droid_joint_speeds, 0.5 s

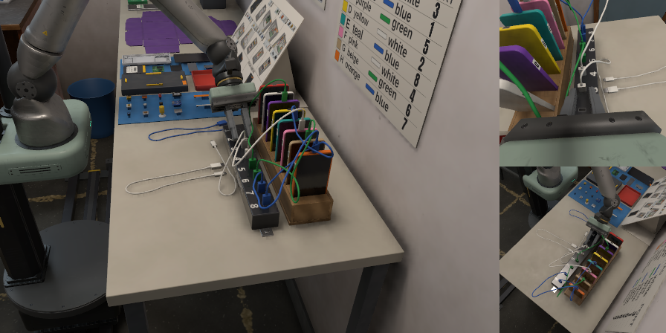R joints 7 27 -6 107 -67 50 -57, 537 -273 65, 8 -77 -63, -100 -6 -5, 23. Torso joints 361. Base. Camera 335 -1148 621, 20 78 -59, 97 -22 4

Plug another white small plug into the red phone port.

[0.03, -0.40, 0.10, 0.27, 0.36, 0.02, -0.27, 0.75, 0.000, 0.000, 0.000, 0.000]
